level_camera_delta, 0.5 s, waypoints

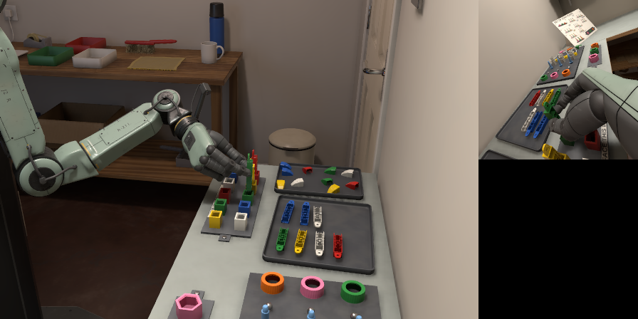R 16 519 1062, 86 49 -12, -14 0 -99, 2, tips 19 41 148, 21 72 150, 8 54 76, -13 51 68. Base. Camera 617, 0 42 91, 100 -1 0

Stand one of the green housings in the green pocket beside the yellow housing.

R497504501499502497498t502506498i501494498m500500500r500499500 B500500500
